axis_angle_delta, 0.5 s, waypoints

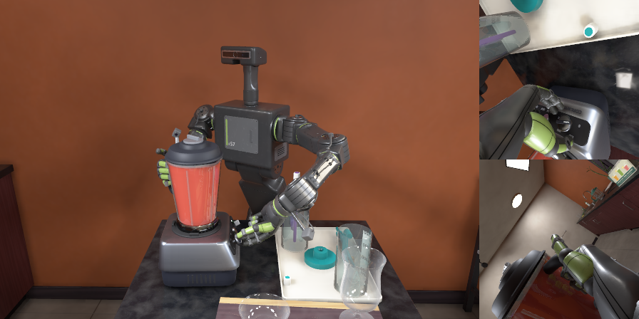R 609 133 1229, 31 94 17, 95 -32 4, 0, tips 66 94 79, 22 43 68, 5 41 60, -12 40 61, -29 47 70. L 589 328 1049, 56 -72 -41, 73 20 65, 47, tips 15 -16 125, 24 -78 125, 6 -78 125, -10 -40 66, -21 -39 59. Base. Camera 1402 867 1604, -79 -53 -31, -55 83 -1

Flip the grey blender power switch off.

right position: -0.1 -0.2 -0.1; rotation: -0.35 0.88 -0.33 0.5; thumb: -0.2 0.2 0.0; index: 0.0 0.1 -0.2; middle: 0.0 0.1 -0.3; ring: 0.0 0.0 -0.1; little: 0.0 0.0 -0.1
left position: -5.3 -1.6 4.6; rotation: 0.42 -0.74 -0.52 23.1; gripper: 4.7; thumb: 0.0 0.0 0.0; index: 0.0 0.0 0.0; middle: 0.0 -0.1 0.0; ring: 0.0 0.0 0.0; little: 0.0 0.0 0.0
base: 0.0 0.0 0.0
